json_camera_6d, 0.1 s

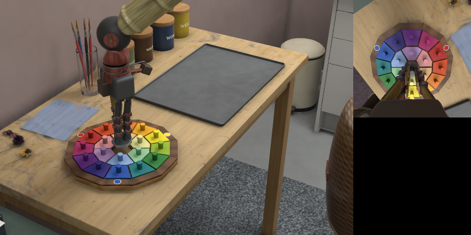R -146 39 1443, 0 85 53, -54 -45 71, 13. Base. Camera 1721, 0 -85 -53
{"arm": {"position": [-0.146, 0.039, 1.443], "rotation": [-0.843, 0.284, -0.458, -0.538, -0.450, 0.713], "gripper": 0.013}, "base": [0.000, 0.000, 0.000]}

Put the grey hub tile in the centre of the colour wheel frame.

{"arm": {"position": [-0.146, 0.052, 1.451], "rotation": [-0.842, 0.283, -0.459, -0.539, -0.450, 0.712], "gripper": 0.000}, "base": [0.000, 0.000, 0.000]}
